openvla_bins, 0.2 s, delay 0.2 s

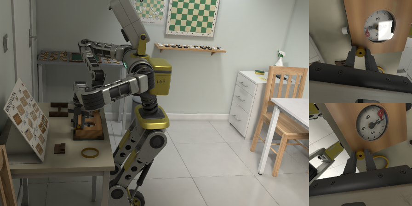R -337 37 1924, -11 92 37, -99 -9 -6, 22. L -389 115 1715, -11 92 37, 99 14 -8, 24. Base. Camera 854, 11 -92 -37

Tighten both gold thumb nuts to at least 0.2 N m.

128 128 128 120 198 156 0 128 128 128 120 197 155 0 128 128 128
